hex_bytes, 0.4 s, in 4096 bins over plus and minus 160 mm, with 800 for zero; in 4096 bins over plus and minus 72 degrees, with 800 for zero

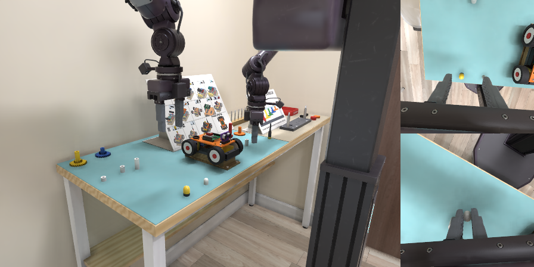R 217 323 988, 0 100 0, -13 0 -99, 13. L -78 183 679, 0 100 0, 64 0 77, 53. Base. Camera 364, 0 29 96, 100 -1 0

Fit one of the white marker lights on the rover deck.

6F09C34D780A7F463FF237FC8047FE80080080084E800800800
